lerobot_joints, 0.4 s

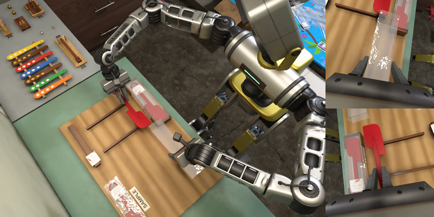R joints 87 62 -92 81 -61 77 -79, 480 -301 86, -2 50 -87, 100 4 1, 13. L joints 99 33 -108 103 -73 48 -25, 435 11 91, 3 -49 -87, -100 -5 0, 62. Torso joints 352. Base. Camera 713 214 1065, -31 -35 -88, -80 60 4
{"right_j1.pos": 86.6, "right_j2.pos": 62.3, "right_j3.pos": -92.3, "right_j4.pos": 80.8, "right_j5.pos": -61.5, "right_j6.pos": 77.0, "right_j7.pos": -78.7, "right_grip.pos": 12, "left_j1.pos": 99.3, "left_j2.pos": 32.7, "left_j3.pos": -107.9, "left_j4.pos": 103.1, "left_j5.pos": -73.0, "left_j6.pos": 48.0, "left_j7.pos": -24.7, "left_grip.pos": 56, "t1.pos": 351.5, "forward.pos": 0.0, "left.pos": 0.0, "turn_left.pos": 0.0}

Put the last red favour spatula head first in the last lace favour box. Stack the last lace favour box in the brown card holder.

{"right_j1.pos": 86.7, "right_j2.pos": 69.1, "right_j3.pos": -91.7, "right_j4.pos": 90.1, "right_j5.pos": -62.0, "right_j6.pos": 76.8, "right_j7.pos": -76.3, "right_grip.pos": 9, "left_j1.pos": 99.7, "left_j2.pos": 32.1, "left_j3.pos": -107.8, "left_j4.pos": 103.8, "left_j5.pos": -73.3, "left_j6.pos": 47.7, "left_j7.pos": -23.2, "left_grip.pos": 52, "t1.pos": 351.6, "forward.pos": 0.0, "left.pos": 0.0, "turn_left.pos": 0.0}
